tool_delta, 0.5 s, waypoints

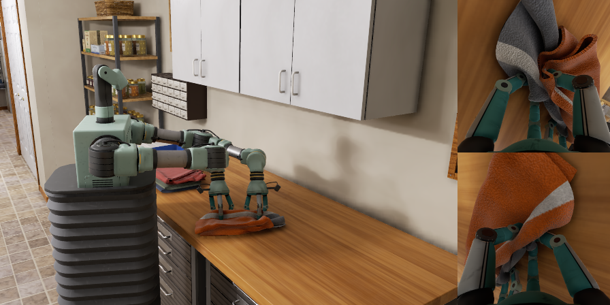R -28 743 1624, 9 91 -41, -4 41 91, 20, tips 0 -25 145, -2 -1 143, -24 12 144. L 125 743 1628, 3 91 -41, 6 -41 -91, 23, tips 0 30 146, 7 -4 146, -18 -8 144. Base. Camera 765, 0 28 96, 100 -1 0

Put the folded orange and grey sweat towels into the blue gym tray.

R499494489500501500485t500519492i480488483m522490488 L498507488500500500487t500493498i493504496m505500500 B500500500
